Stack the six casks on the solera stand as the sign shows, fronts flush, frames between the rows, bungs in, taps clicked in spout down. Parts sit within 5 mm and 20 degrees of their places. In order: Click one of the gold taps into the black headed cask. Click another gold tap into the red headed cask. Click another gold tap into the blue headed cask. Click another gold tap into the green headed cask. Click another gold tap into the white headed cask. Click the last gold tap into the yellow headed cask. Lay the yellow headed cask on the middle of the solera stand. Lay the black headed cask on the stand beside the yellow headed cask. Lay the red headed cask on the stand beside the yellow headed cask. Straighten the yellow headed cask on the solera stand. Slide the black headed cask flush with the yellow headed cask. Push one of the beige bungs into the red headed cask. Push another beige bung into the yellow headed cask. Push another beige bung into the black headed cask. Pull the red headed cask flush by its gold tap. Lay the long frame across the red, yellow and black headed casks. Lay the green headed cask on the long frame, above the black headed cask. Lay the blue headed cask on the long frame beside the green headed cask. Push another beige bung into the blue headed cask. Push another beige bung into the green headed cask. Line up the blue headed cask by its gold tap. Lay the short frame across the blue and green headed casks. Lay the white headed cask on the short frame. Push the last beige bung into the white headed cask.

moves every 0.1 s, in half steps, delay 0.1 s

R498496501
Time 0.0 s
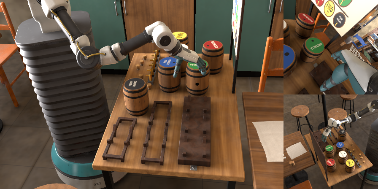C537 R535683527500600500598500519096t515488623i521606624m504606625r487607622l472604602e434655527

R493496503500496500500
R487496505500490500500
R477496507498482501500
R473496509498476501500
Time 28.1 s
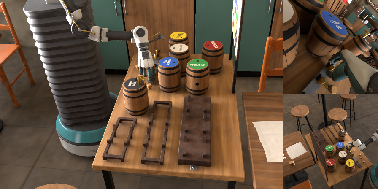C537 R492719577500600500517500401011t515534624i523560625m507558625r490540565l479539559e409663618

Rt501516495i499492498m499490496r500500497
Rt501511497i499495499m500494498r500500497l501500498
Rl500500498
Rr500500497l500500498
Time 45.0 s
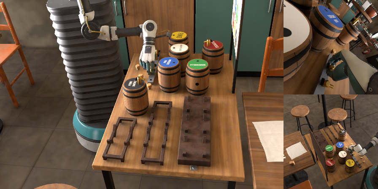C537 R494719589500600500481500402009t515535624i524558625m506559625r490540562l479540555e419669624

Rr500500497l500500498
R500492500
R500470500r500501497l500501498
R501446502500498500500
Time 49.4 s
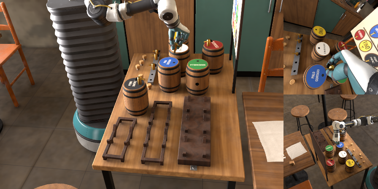C537 R524673567486599494566514574009t515535624i523558626m506558625r490543556l478542551e443628580

R490492480510460487500
R488488481508462488500
R488490486508466488500
R489500489506472489500
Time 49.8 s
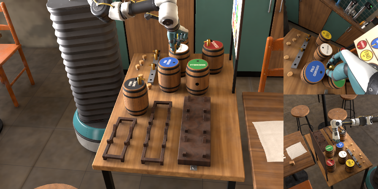C537 R523672562497600498543503590009t515535624i523558626m506558625r490543556l478542551e449625581

R492522497504482494500
R496536500
R495532504
hold
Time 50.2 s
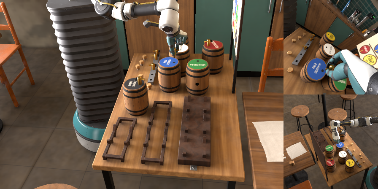C537 R522677561500600500535500594009t515535624i523558626m506558625r490543556l478542551e453625583

hold
hold
hold
hold
hold
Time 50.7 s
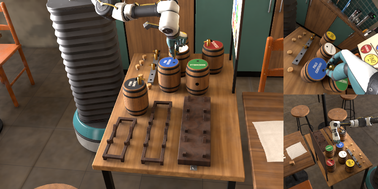C537 R522678561499600500535500594009t515535624i523558626m506558625r490543556l478542551e453625584

R494494502
hold
hold
R495494504
hold
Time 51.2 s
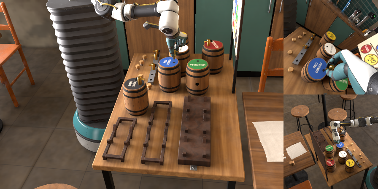C537 R522678561499600500535500594009t515535624i523558626m506558625r490543556l478542551e452625584

R495496504
R495508504
R491518504498500501500
R492520506
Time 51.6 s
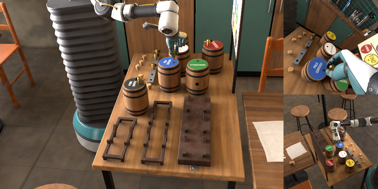C537 R521680561499600500535500594009t515535624i523558626m506558625r490543556l478542551e452626584

R495512504
R500506504t500515495
R500504504
R500504506
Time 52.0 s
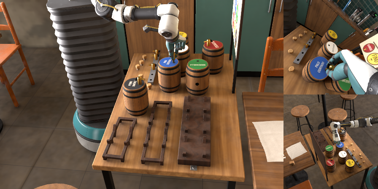C537 R521682561499600499535501594009t515535624i523558626m506558625r490543556l478542551e452627584

R500504504
R500504504
R497504503
hold
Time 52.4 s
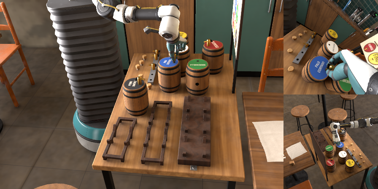C537 R522684562499600499535501594009t514535624i523558626m506558625r490543556l478542551e454627586

hold
hold
R497502503
R495508504t501512496i499493497m500495497
R495508504t500504499i500498499m500498499
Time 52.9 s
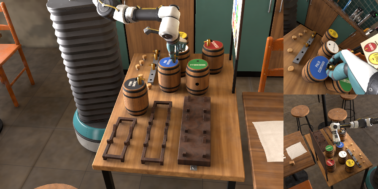C537 R522685562499600499535501594009t514535624i523558626m506558625r490543556l478542551e454627586

Rt500499500i500501500m500501500
Rt500497500i500504500m500503500
Rt500495500i500505500m500505500
Rt501495500i500506500m500506500r500498504l500499504
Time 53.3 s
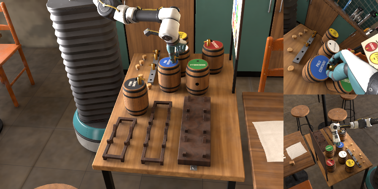C537 R522686562499600499535501594014t514532624i523560625m506561625r490543556l478542551e455628586

Rt501497500i500504500m500504500r500499504l500499503
Rm500501500r500498507l501498506
R497492503t500495500i500506500m500505500l500499503
R498480505t500494500i500506500m500506500r500500503
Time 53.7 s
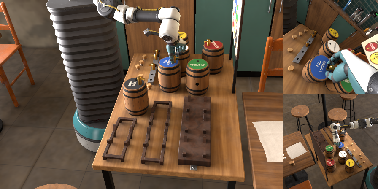C537 R522686562499600499535501594022t515528624i523565625m506565625r490541562l479540555e455628586

R498464505r500500502l500500502
R496452506r500500502
R497446508
R502458521r500500502l501500502
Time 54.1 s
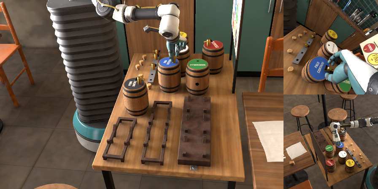C537 R522681562499600499535501594033t515523624i524571625m506571625r490541564l478539558e453627585

R509478533
R511498532
R507508523
R504512514
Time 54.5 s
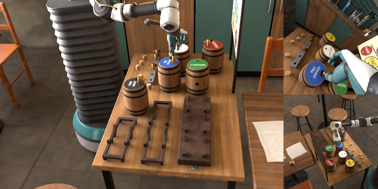C537 R523677566499600499535501594034t515522624i524571625m506571625r490541566l479539559e451627584

R499514507
R497516503
R497524503
R497532503
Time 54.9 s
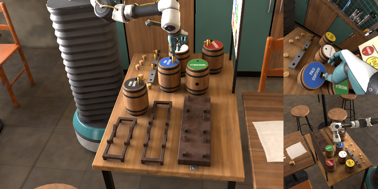C537 R524679567499600499535502594034t515522624i524571625m506571625r490541566l479539559e452629585

R497538503
R497538503503500501500t500500501
R500538504
hold
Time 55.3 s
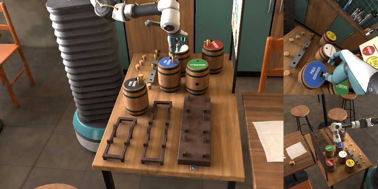C537 R524679567499600496535504593033t515523623i524571625m506571625r490541566l479539559e452629586

Rt500498502
Rt499498502
R496524506
R496500506t498497502
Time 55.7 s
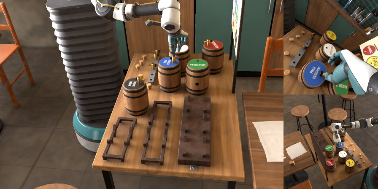C537 R524679567499600495536505593032t516524623i524571625m506571625r490541566l479539559e453629586

R496478506t499499501
R495460509t500503500i500497500m500497500r500500499
R483458522504496498500t501512497i500493499m500493499r500500497l500500498
R467478546503492501500t502518495i499490498m500491497
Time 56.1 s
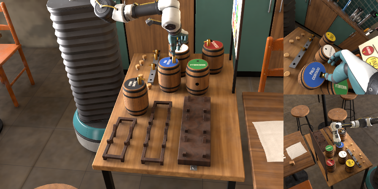C537 R524677567498600498535502593033t515523625i524570625m506571625r490541566l479539559e450628584

R450510567501486502500t500502500i500499500m501500500r500500501l500499500
R441536577501484502500t499493502i500503501m500503501r500500502l500500502
R436554581503484501500m500504502
R437564578503486501500
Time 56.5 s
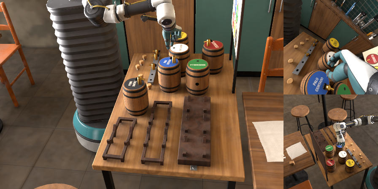C537 R514679580497600498527503596023t515529624i523567625m506567625r490541566l479539559e434629577

R438570574502488499500
R439576571501488497500
R443574565502490495500
R447568561502492495500
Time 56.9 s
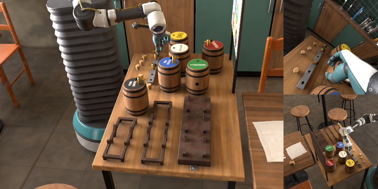C537 R503693593498600499518502598027t514526624i523567625m506568625r490541566l479539560e423632576

R460560545501494497500
R477554527
R492542512502498499500
hold
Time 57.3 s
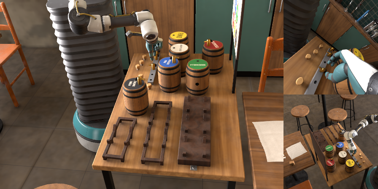C537 R496704601500600499515501599027t514526624i523567625m506568625r490541566l479539560e419637579

hold
hold
hold
hold
R500498500
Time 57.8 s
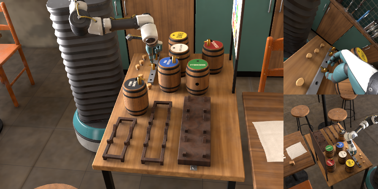C537 R496706601500600500515500599027t514526624i523567625m506568625r490541566l479539560e419639580

R502500499
hold
hold
R501496502
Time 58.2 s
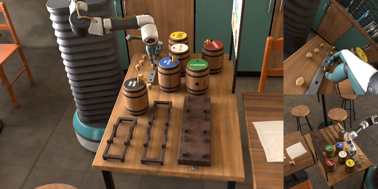C537 R496707601500600500515500599027t514526624i523567625m506568625r490541566l479539560e419639581

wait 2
R502514506498504501500
R503530507498506501500
R501550508
R502556504
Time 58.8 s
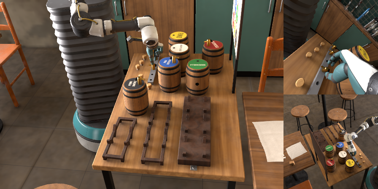C537 R497712601500600500517500598027t514526624i523567625m506568625r490541566l479539560e419644584

R499546503
R501528502
hold
hold
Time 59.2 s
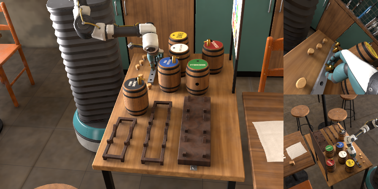C537 R497719601500600500517500598027t514526624i523567625m506568625r490541566l479539560e421648589

hold
Rt501506500i500495500m500495500
hold
Rt500506500i500495500m500495500
Rt500505500i500495500m500495500
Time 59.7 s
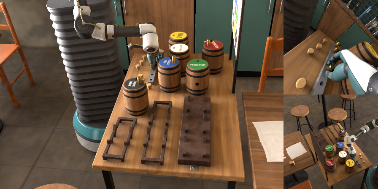C537 R497719601500600500517500598017t515531625i523563625m506563625r490541566l479539560e421648589

Rt500505500i500495500m500495500
Rt500505500i500494500m500495500
Rt500500499i500499500m500495500
Rt500499499i500500499m500497500
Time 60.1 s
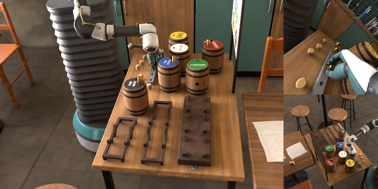C537 R497719601500600500517500598011t515533625i524560626m506558626r490541566l479539560e421648589

Rt501509497i499495498m500498498r500500499l500500499
Rt501517495i499492497m500497497r500500497l500500497
R499498503500502500500i499492498l501500497
Rt501514496m500495498r500500497
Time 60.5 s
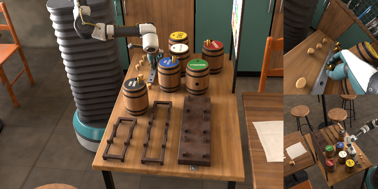C537 R497719601500600500517500598009t515535624i524559626m506558625r490541564l478539558e421648589

Rr500500497l501501498
Rt503513496i498491497l501500498
Rr500500497l500500498
Rr500500497l500500498
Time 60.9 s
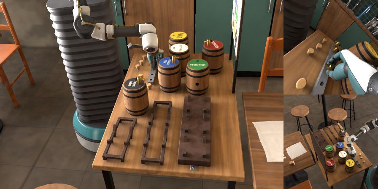C537 R497719601500600500518500598009t514535624i524559626m507558625r490541561l479540555e420648589

hold
R499492503r500501497l500501498
R499470503
R502446499
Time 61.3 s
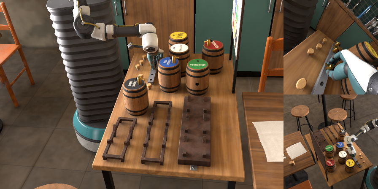C537 R497718601500600500518500598009t515535624i524559626m507558625r490541557l479541553e420647588

R508430492499508503500r499501499l500501498
R512428482498518505500t503514496r499501499
R520426470497530508500t503516495i498490496m499494497
R526424463495538509500t503518494i498489496m499493497r500501499
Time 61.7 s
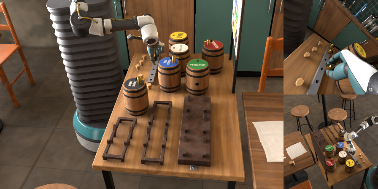C537 R499704598497600498528502596009t515535624i524559626m506558625r490542556l478542551e419637579

R531426459495542509500
R531432461497542508500i497488496
R534440462497542508500
R537444465496542506500
